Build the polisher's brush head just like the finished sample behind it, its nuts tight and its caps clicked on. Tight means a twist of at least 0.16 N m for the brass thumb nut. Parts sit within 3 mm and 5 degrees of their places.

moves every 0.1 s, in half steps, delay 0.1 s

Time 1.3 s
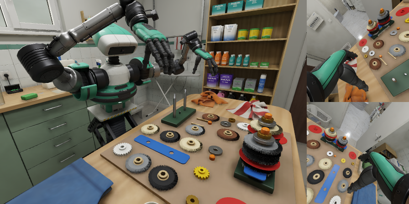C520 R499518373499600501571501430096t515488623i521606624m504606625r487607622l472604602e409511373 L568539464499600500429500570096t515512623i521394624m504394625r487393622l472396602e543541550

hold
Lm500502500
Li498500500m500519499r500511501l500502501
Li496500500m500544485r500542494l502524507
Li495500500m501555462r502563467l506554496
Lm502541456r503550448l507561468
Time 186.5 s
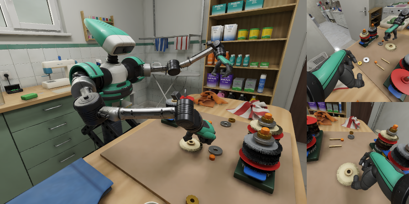C520 R536589378488591541596500528023t517520607i517573607m507544574r490540566l478539560e441552376 L590548466463591480454500589023t516480607i516426608m506457574r490460566l479461560e534540537

hold
R497502505
R495508513
R491520525
R489528533
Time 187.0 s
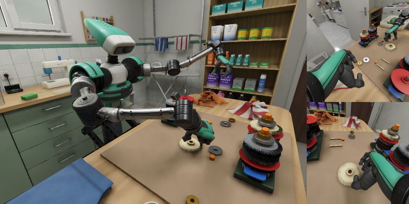C520 R536591381488591540596500528023t517520607i517573607m507544574r490540566l478539560e439553375 L590548466463591480454500589023t516480607i516426608m506457574r490460566l479461560e534540537

R489534528
R491534520
R496530511e492506498
R499520506t500503499i500497500
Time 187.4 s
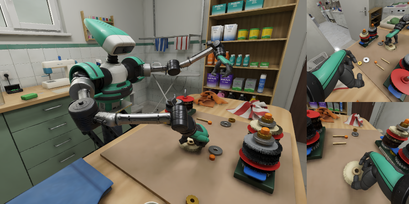C520 R534598385488591541596500528023t517520607i517573607m507544574r490540566l478539560e435556374 L590548466463591480454500589023t516480607i516426608m506457574r490460566l479461560e534540537

R499510502t500505499i500495500
Rt500505500
Ri500495500
Ri500495500
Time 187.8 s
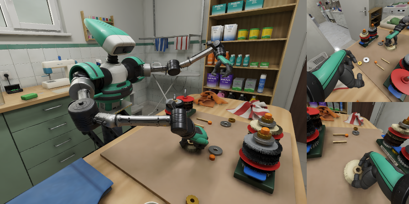C520 R534599386488591541596500528015t517525607i517567608m507544574r490540566l478539560e435557374 L590548466463591480454500589023t516480607i516426608m506457574r490460566l479461560e534540537

Rt501502500i501495500
Rt500499499i500499499
Rt500502498i500497498m500500498r500500499l500500498
Rm500500497r500500497l501500497
R500496500t500504499i500496499m500500497
R500486500t500504499i501495499m500500497r500500497l501500497
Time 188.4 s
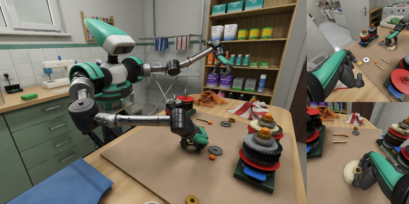C520 R534599385488591541596500528014t517526606i517566607m507544572r490540563l479539557e435556374 L590548466463591480454500589023t516480607i516426608m506457574r490460566l479461560e534540537

R499472502m500500497r500500497
R501452507t500503499i501496499m500500497r500500497l500500498
R503436515m500500497l500501498
R505426532m500500497r500501498
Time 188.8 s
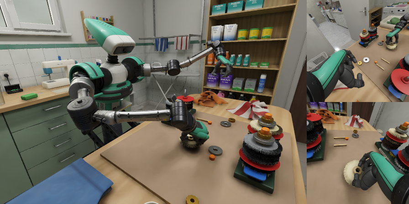C520 R534590387488591541596500528014t517526607i518566608m507544568r491540560l479539554e435554373 L590548465463591480454500589023t516480607i516426608m506457574r490460566l479461560e534540537

R506420547i500496498
R508414559e507464499
R510410565i500495498m500501499r499501499l500501499
R511408570i501496498m500501498
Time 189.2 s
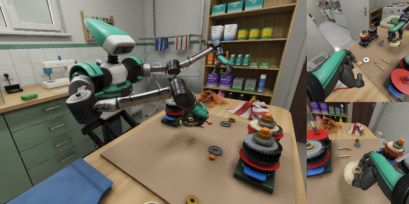C520 R536572398488591540596500528014t517526607i517566608m507544566r490541559l479540553e437547373 L590548466463591480454500589023t516480607i516426608m506457574r490460566l479461560e534540537

R510412572i501495498r499501498l500501499
R513420580i501496498r500501499
R515432588
R517450598500502500500m500500501e532470517
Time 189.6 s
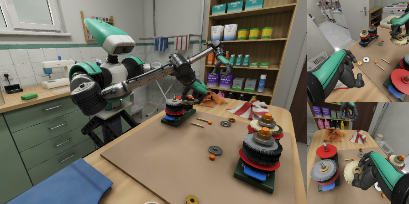C520 R538556415488591540596500528014t517526607i518566608m507545564r490542558l478541552e443540376 L590548465463591480454500589023t516480607i516426608m506457574r490460566l479461560e534540537

R515468604e531474519
R515484602e530484521
R515492593e533488523
R511500568
